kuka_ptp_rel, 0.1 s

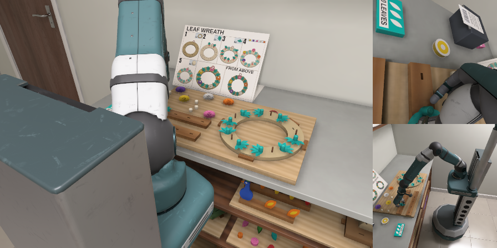R joints -35 47 93 16 -15, 542 345 53, -8 -25 -97, 66 72 -24, 15, tips 15 25 125, 15 67 125, 7 43 74. Torso joints 642. Base. Camera -195 -259 595, 69 46 -56, 54 -84 -3

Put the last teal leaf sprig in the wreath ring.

GRIP(7.7)
